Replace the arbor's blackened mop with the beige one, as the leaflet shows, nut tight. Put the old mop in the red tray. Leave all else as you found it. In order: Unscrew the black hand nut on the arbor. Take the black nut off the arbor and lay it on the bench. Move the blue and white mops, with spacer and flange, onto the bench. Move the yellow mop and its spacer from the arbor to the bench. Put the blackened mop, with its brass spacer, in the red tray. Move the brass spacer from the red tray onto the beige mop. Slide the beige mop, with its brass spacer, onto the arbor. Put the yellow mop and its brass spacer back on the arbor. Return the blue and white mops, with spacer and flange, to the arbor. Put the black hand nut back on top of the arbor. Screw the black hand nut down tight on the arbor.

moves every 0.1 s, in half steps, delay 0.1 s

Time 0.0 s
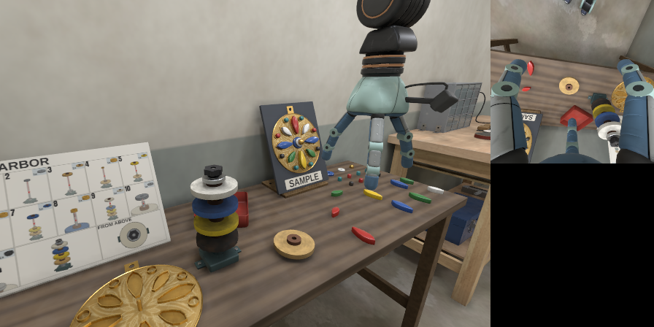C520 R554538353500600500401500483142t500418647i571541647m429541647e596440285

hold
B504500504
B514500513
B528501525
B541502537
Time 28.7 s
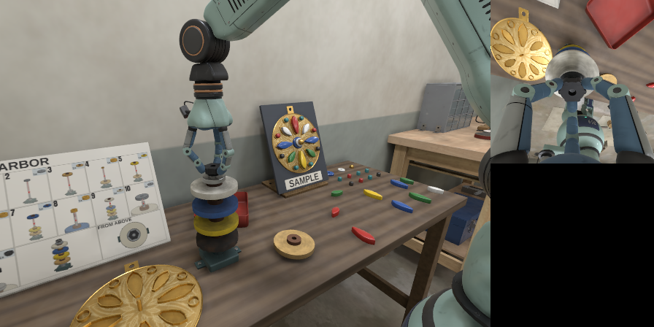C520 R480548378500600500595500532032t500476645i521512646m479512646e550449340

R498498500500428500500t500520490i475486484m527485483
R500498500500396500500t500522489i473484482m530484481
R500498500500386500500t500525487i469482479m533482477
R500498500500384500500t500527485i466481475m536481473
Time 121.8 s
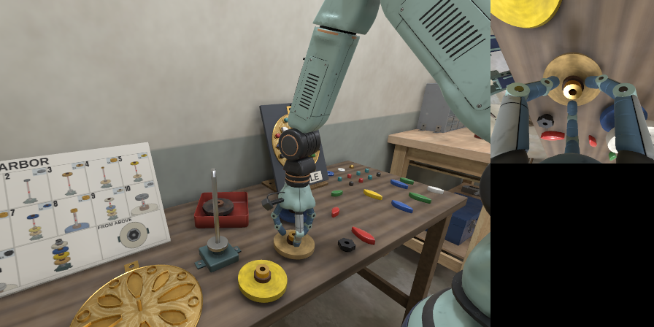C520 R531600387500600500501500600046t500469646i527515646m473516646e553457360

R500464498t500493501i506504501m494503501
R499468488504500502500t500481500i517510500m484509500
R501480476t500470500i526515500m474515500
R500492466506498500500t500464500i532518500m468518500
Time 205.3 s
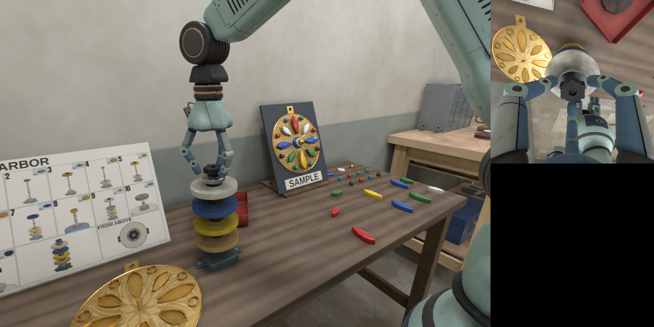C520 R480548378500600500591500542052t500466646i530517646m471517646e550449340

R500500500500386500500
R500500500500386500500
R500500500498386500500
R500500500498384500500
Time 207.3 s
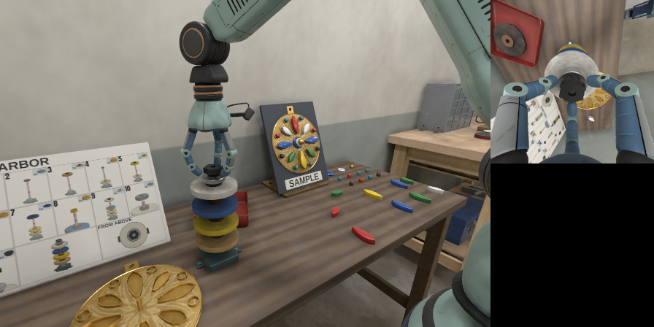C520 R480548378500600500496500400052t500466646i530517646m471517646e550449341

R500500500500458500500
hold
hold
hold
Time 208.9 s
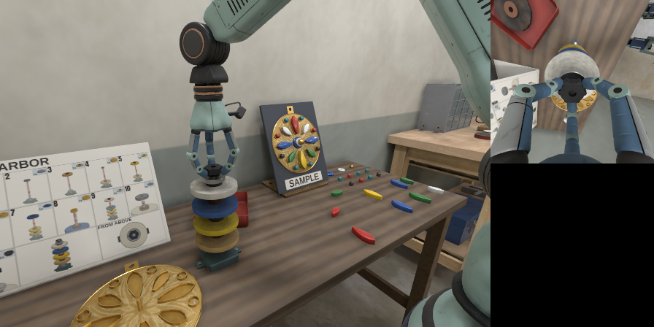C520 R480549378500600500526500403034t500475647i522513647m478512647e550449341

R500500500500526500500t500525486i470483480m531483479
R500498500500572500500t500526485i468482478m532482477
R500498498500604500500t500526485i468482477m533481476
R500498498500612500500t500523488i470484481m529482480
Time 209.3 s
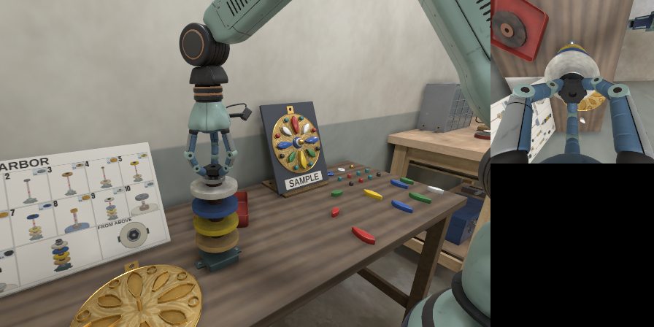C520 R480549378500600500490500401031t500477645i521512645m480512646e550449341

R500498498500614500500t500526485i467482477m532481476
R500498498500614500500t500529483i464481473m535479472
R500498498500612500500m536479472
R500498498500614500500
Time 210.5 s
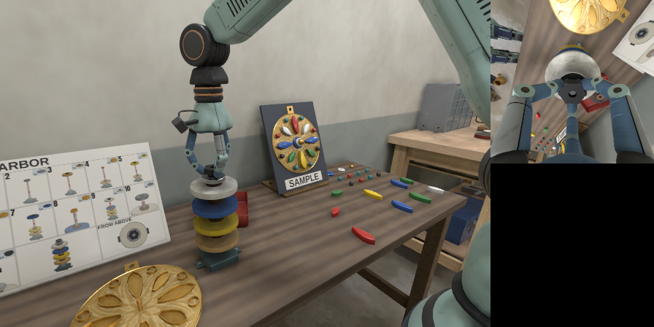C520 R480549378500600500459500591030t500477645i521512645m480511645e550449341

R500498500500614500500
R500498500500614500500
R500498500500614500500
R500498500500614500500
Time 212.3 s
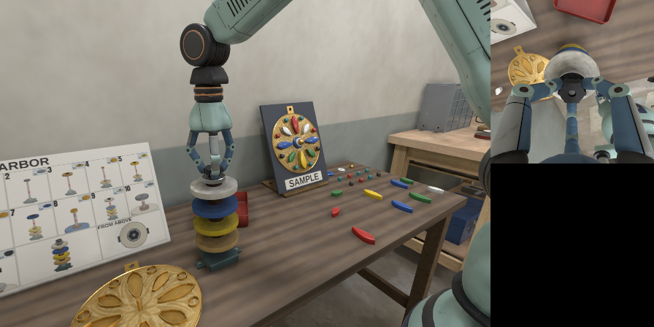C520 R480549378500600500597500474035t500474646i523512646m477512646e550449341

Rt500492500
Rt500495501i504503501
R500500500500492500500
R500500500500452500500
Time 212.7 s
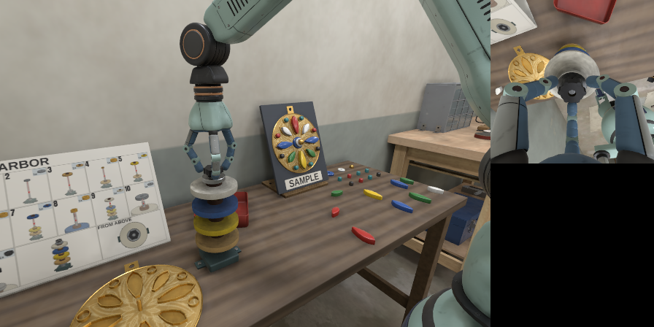C520 R480549378500600500597500474051t500466646i529517646m471517646e550449341

R500500500500408500500
R500500500500390500500
R500500500500386500500
R500500500500386500500
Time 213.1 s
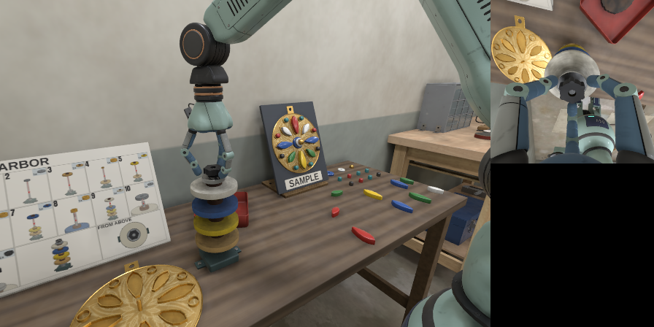C520 R480549378500600500591500542052t500466647i529517647m471517646e550449341

R500500500498388500500
R500500500498384500500
R500500500500384500500
R500500500500386500500
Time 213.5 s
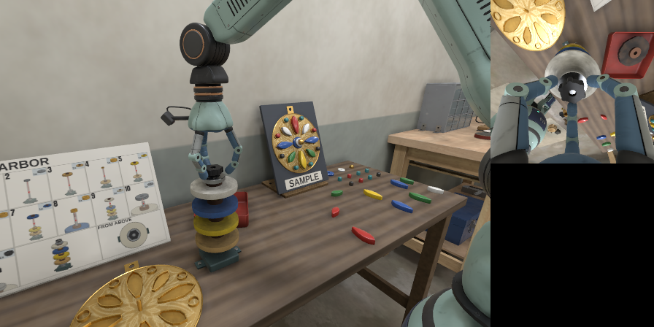C520 R480549378500600499538501593052t500466647i529517647m471517646e550449341

R500500500500386500500
R500500500500388500500
R500500500500388500500
R500500500500384500500
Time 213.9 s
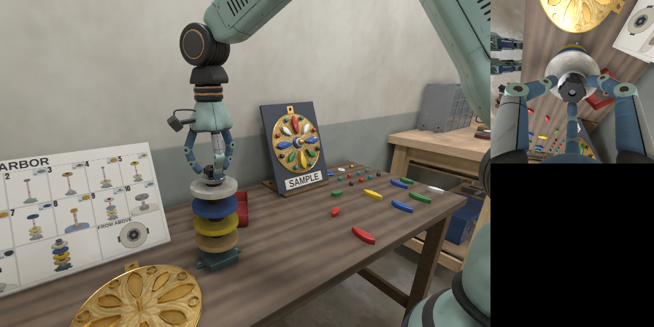C520 R480549378500600500454500589052t500466647i529517647m471517646e550449341

R500500500498384500500
R500500500498384500500
R500502500500386500500
R500500500500386500500
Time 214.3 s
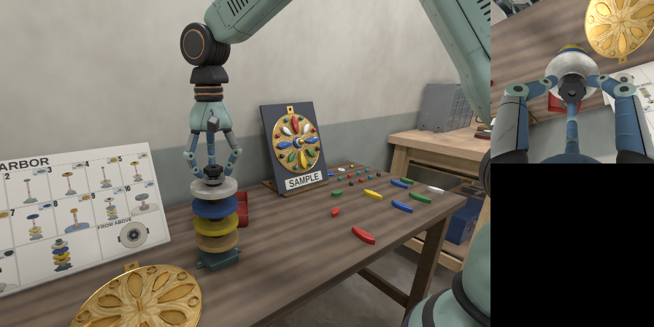C520 R480549378500600499400500509052t500466647i529517647m471517646e550449341

R500500500500388500500
R500500500500388500500
R500500500500386500500
R500500500500388500500
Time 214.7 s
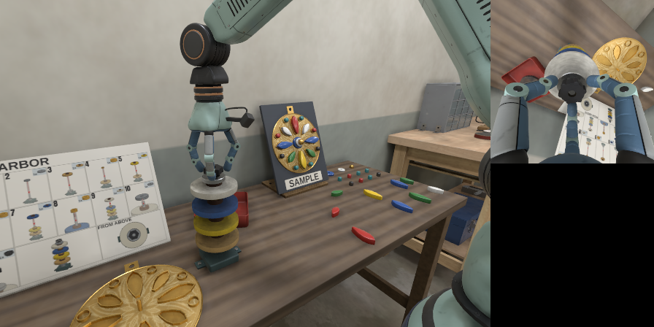C520 R480549378500600499428500430052t500466647i529517647m471517646e550449341

R500500500500384500500
R500500500500384500500
R500500500500396500500t500506500i495497500m504497500
R500500500500434500500t500512500i489494500m510494500
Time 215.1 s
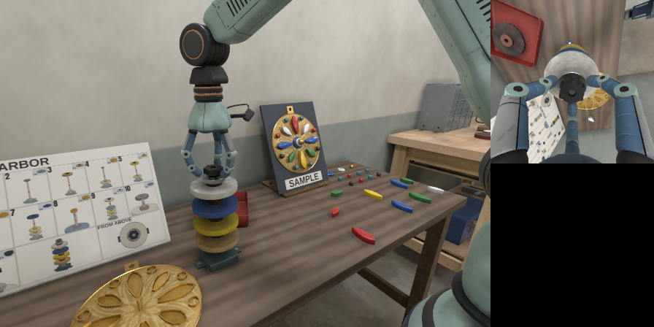C520 R480549378500600500507499400051t500466647i529517647m471517646e550449341

Rt500512500i489494500
Rt500506500i495497500m509495501
Rt500502499m501500500
R500500500500500500500t500514494i484490492m515492493
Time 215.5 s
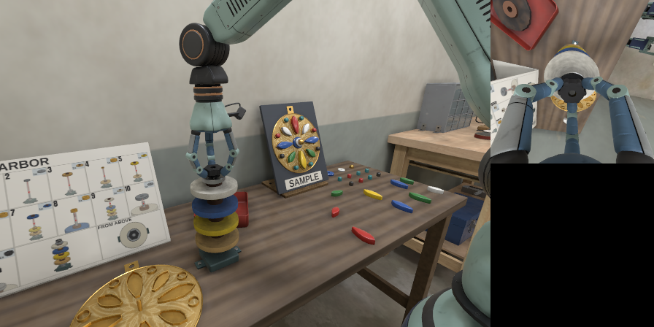C520 R480549378500600500526500403035t500475648i522513648m478513648e550449341

R500500500500508500500t500523488i473484483m526485483
R500500500500546500500t500519491i478487487m521488488
R500500500500584500500i479488488m519487489
R500498498500602500500i477488487m520486488
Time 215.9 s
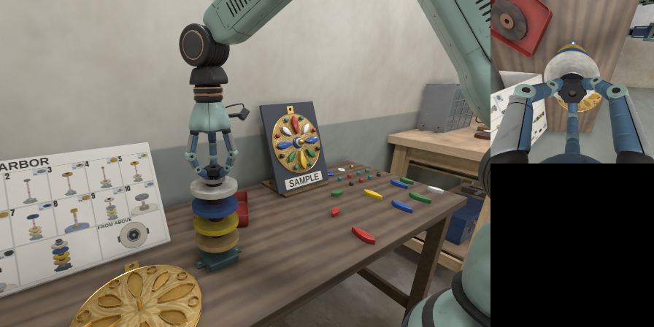C520 R480549378500600499493500400031t500477646i521512647m480513646e550449341

R500498498500606500500t500521490i474485484m523484485
R500500500502608500500t500524488i471484482m526483483
R500498500502606500500t500526486i469483479m529482480
R500498500500606500500
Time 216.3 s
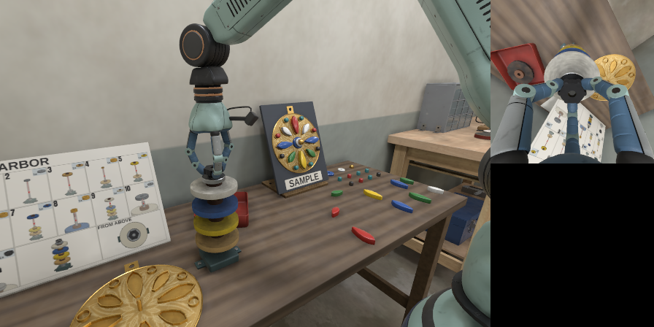C520 R480549378500600500429500430031t500477646i520512646m479512646e550449341

R500498500500606500500i470483480
R500498500500608500500
R500498500500606500500i469482479m529481480
R500498500500606500500
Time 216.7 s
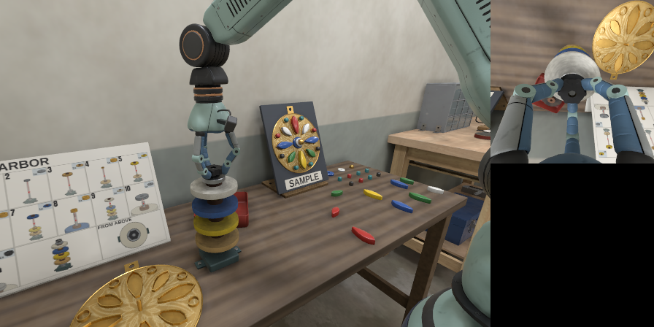C520 R480549378500600499401501514031t500477646i520512646m480513646e550449341

R500498500500606500500
R500498500502606500500
R500498500502604500500
R500498500500606500500
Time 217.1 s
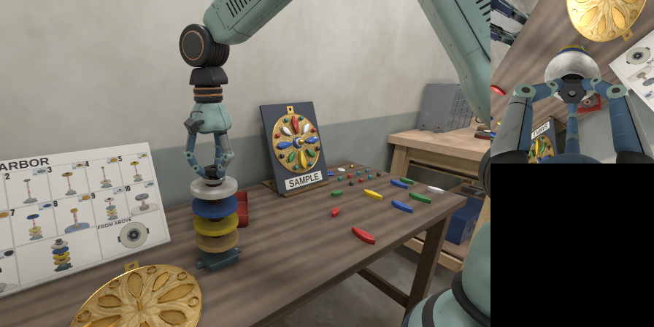C520 R480549378500600500441500581031t500477646i520512646m480513646e550449341

R500498500500608500500
R500498500500606500500m529480479
R502498500500606500500
R502498500500606500500
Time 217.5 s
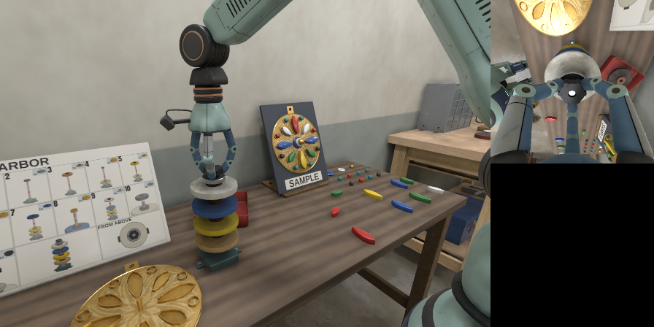C520 R480549378500600499509501600031t500477646i520512646m480513646e550449341

R500498500502598500500
R500498500502564500500
R500498500500522500500
hold
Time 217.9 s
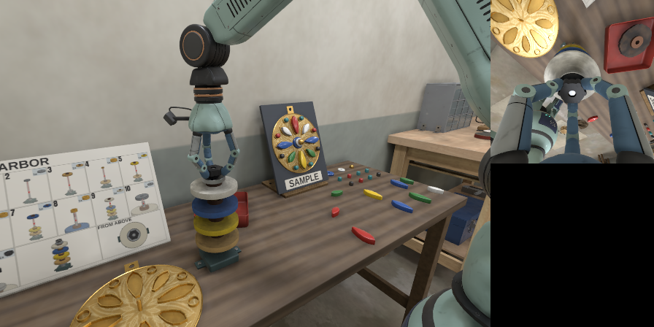C520 R480549378500600500562500579031t500477646i520511646m480513646e550449341

Ri468484478m528479479
hold
hold
hold
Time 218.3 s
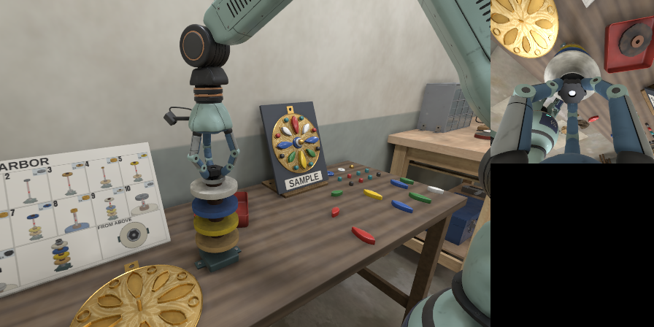C520 R480549378500600500562500579031t500477646i520511646m480512646e550449341

R500496500
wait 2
R500496500500528500500t500526486m529478478
R500496500500554500500
R500496500500562500500
R500496500500564500500
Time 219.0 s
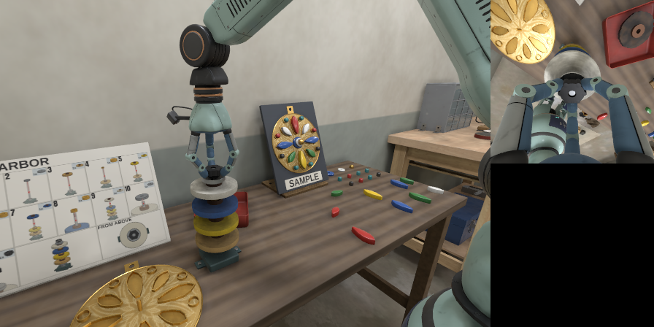C520 R480549378500600500576500565031t500477646i520511646m479512646e550449341

R500496500500562500500
R500496500500564500500
R500496500500562500500
R500496500500564500500i467485478m528477478
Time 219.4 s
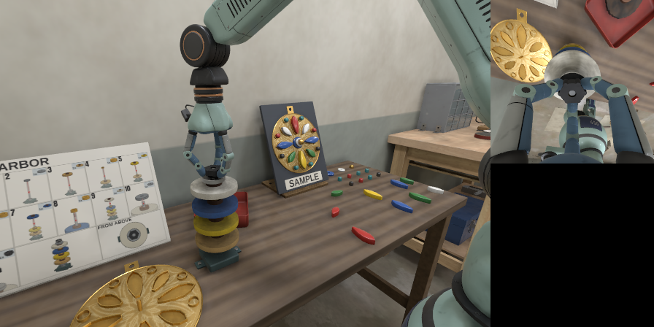C520 R480549378500600499598500517031t500477646i521510646m480512646e550449341

R500496500500564500500
R500496500500560500500i465487478
R500496500500536498500
R500496500500514498500m526475479
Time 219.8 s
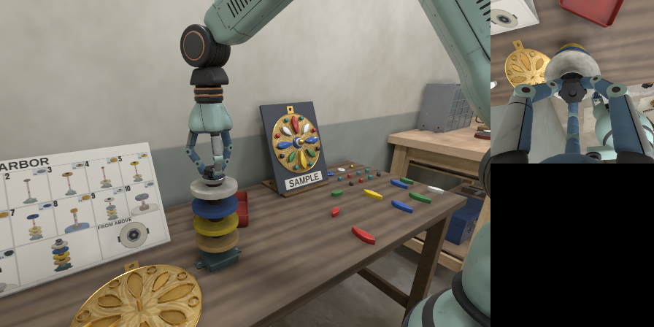C520 R480549378500600499597500475031t500477646i522509646m481513646e550449341

R500496500500504500500
hold
Rt500520490i471491485m522483485
Rt500507497i490497496m507493496
Rt500499500i501500500m499500500
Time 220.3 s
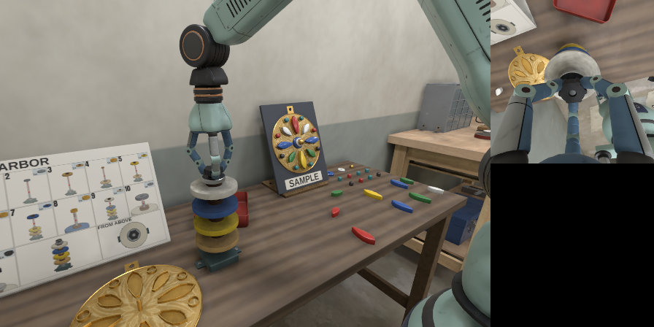C520 R480549378500600500596500473031t500477646i522510646m481513646e550449341

Rt500497500i502501500m497501500
Rt500495500i503502500m496502500
Rt500485500i511509500m487506500
Rt500487500i510509500
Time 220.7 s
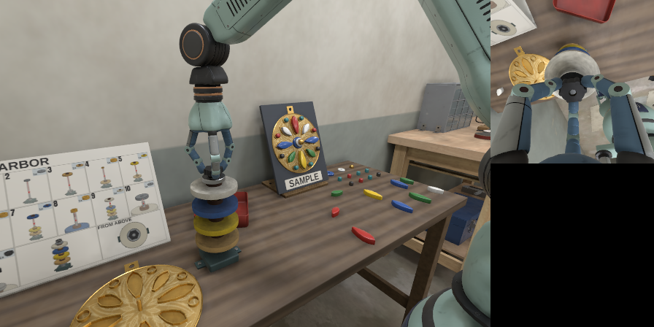C520 R480549378500600500596500472037t500473646i525511647m478515646e550449341

Rt500491500i507507500m491503500
Rt500498500i502503500
hold
R500498500
R500480500
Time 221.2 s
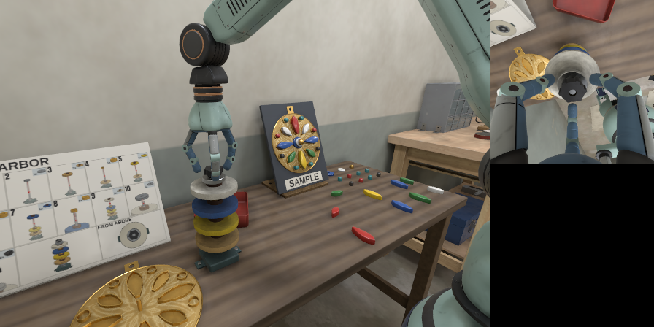C520 R480549378500600499596500472061t500461647i534519647m467520646e550449341

R502456500
R506438498
R514428491t500494500i505503500m494503500
R533434478t500486500i512507500m487507500
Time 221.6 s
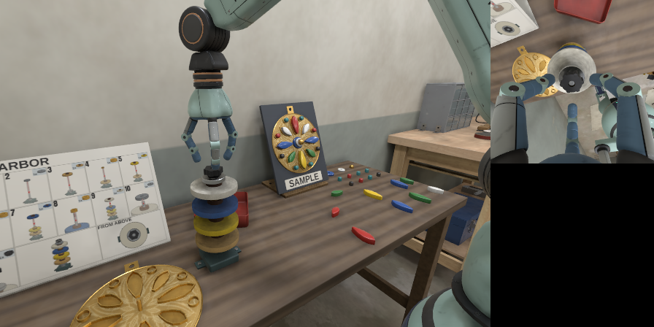C520 R481538377500600500596500472061t500461647i534519647m467520646e555446338

R554450467
R570464458
R578474452
R579478450
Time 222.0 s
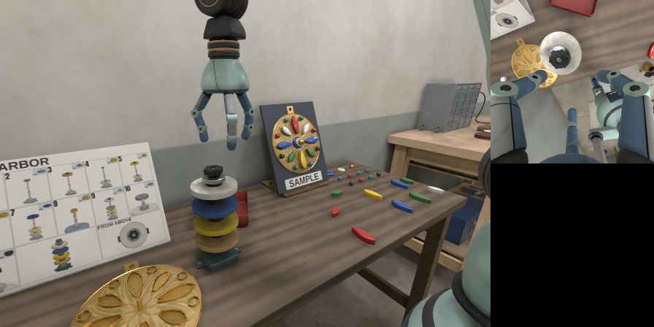C520 R494528370500600500596500472088t500448647i545526647m455526646e570439329

R576482454
R560486463
R541490474
R519496487
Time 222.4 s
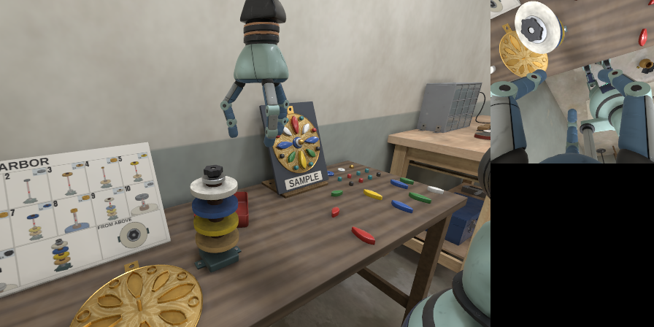C520 R508524360499600500596500472089t500448647i545526647m454526646e584436322

hold
hold
R500500502
hold
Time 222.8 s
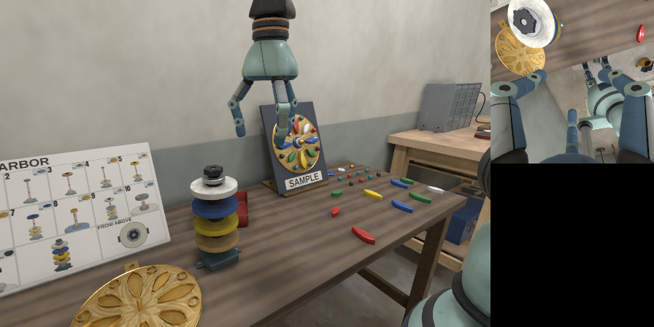C520 R510524359500600500596500472089t500448647i545526647m454526646e584436321

hold
hold
hold
hold
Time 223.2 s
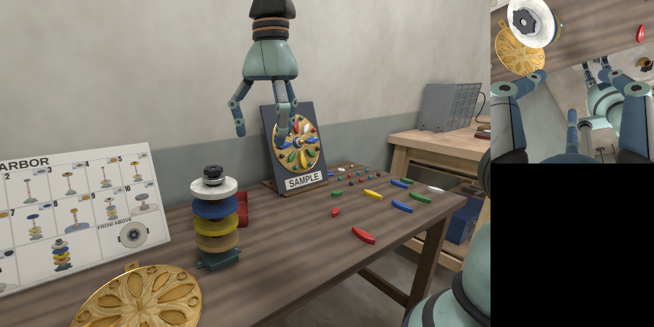C520 R510524359500600499596500472089t500448647i545526647m454526646e584436321

hold
hold
hold
hold
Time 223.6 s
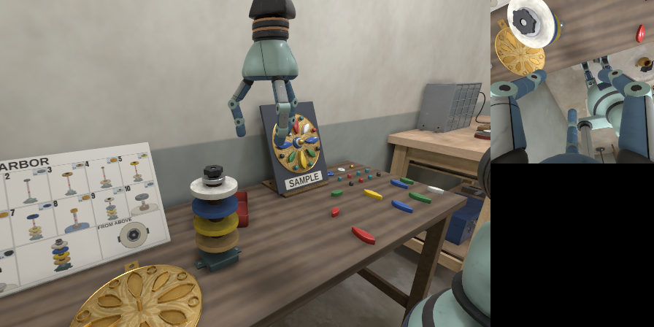C520 R510524359500600499596500472089t500448647i545526647m454526646e584436321

done
